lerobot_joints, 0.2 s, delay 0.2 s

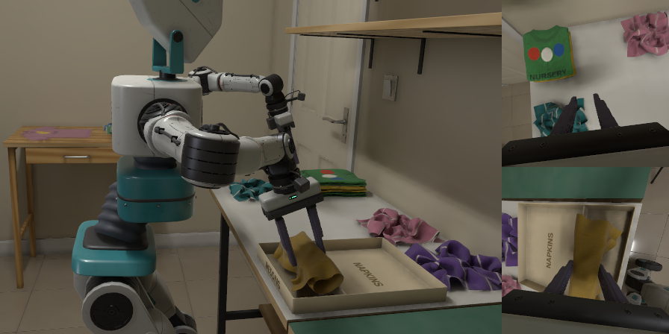R joints 113 85 -120 142 -112 74 -30, 360 -311 61, 33 0 -94, -94 0 -33, 58. L joints 106 58 -98 112 84 -80 55, 505 260 149, 34 -1 -94, -1 -100 0, 40. Torso joints 307. Base. Camera -30 -1318 513, 23 94 -23, 97 -23 5
{"right_j1.pos": 112.8, "right_j2.pos": 84.9, "right_j3.pos": -120.4, "right_j4.pos": 142.0, "right_j5.pos": -111.7, "right_j6.pos": 73.7, "right_j7.pos": -29.6, "right_grip.pos": 46, "left_j1.pos": 106.3, "left_j2.pos": 57.7, "left_j3.pos": -98.3, "left_j4.pos": 112.3, "left_j5.pos": 84.1, "left_j6.pos": -80.0, "left_j7.pos": 54.7, "left_grip.pos": 31, "t1.pos": 307.4, "forward.pos": 0.0, "left.pos": 0.0, "turn_left.pos": 0.0}

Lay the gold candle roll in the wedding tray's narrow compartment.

{"right_j1.pos": 110.4, "right_j2.pos": 86.4, "right_j3.pos": -121.8, "right_j4.pos": 143.4, "right_j5.pos": -116.3, "right_j6.pos": 71.9, "right_j7.pos": -28.3, "right_grip.pos": 38, "left_j1.pos": 106.3, "left_j2.pos": 57.8, "left_j3.pos": -98.3, "left_j4.pos": 112.4, "left_j5.pos": 84.0, "left_j6.pos": -80.0, "left_j7.pos": 54.7, "left_grip.pos": 31, "t1.pos": 307.5, "forward.pos": 0.0, "left.pos": 0.0, "turn_left.pos": 0.0}
